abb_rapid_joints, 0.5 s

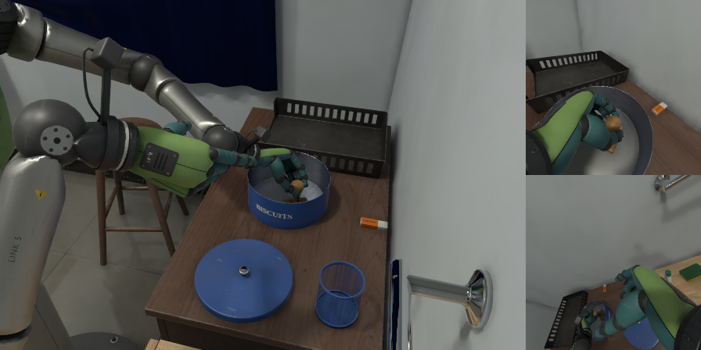R joints 43 30 -19 126 43 -86 103, 549 -105 1194, 31 85 -43, 87 -44 -22, 68, tips 15 -10 124, 15 102 125, 6 44 75, -10 40 67, -21 39 61. L joints 53 31 -72 87 6 -73 137, 689 167 887, 58 -32 -75, -49 -87 -1, 21, tips 15 -28 124, 22 -64 125, 4 -64 126, -13 -59 122, -28 -61 109. Camera 632 -610 1548, -3 78 -63, 100 4 1
T_ROB_R: MoveAbsJ [42.8,30.4,-18.8,126.1,42.8,-85.6,103.0], vmax, fine, tool0;
T_ROB_R: g_MoveTo 67.6;
T_ROB_R: Set_thumb [15.2,-9.5,123.7];
T_ROB_R: Set_index [15.1,102.1,124.7];
T_ROB_R: Set_middle [6.5,44.0,74.5];
T_ROB_R: Set_ring [-10.1,40.1,66.6];
T_ROB_R: Set_little [-21.4,38.7,61.0];
T_ROB_L: MoveAbsJ [52.7,31.3,-71.8,87.0,6.0,-72.6,137.5], vmax, fine, tool0;
T_ROB_L: g_MoveTo 20.8;
T_ROB_L: Set_thumb [15.4,-28.4,124.2];
T_ROB_L: Set_index [21.5,-64.3,124.9];
T_ROB_L: Set_middle [3.6,-64.1,125.7];
T_ROB_L: Set_ring [-12.7,-59.2,121.5];
T_ROB_L: Set_little [-27.7,-60.8,108.8];

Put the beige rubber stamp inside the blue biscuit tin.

T_ROB_R: MoveAbsJ [34.6,28.8,-30.3,127.2,21.8,-86.0,106.3], vmax, fine, tool0;
T_ROB_R: g_MoveTo 36.1;
T_ROB_R: Set_thumb [15.3,11.1,124.8];
T_ROB_R: Set_index [15.0,82.6,125.7];
T_ROB_R: Set_middle [6.5,44.0,74.0];
T_ROB_R: Set_ring [-10.2,40.1,65.7];
T_ROB_R: Set_little [-21.5,38.9,59.3];
T_ROB_L: MoveAbsJ [55.2,33.0,-71.2,90.9,9.0,-75.7,136.0], vmax, fine, tool0;
T_ROB_L: g_MoveTo 30.7;
T_ROB_L: Set_thumb [15.1,-21.6,124.4];
T_ROB_L: Set_index [21.6,-71.9,125.0];
T_ROB_L: Set_middle [3.5,-72.4,125.5];
T_ROB_L: Set_ring [-12.7,-69.0,121.5];
T_ROB_L: Set_little [-27.8,-69.7,109.3];
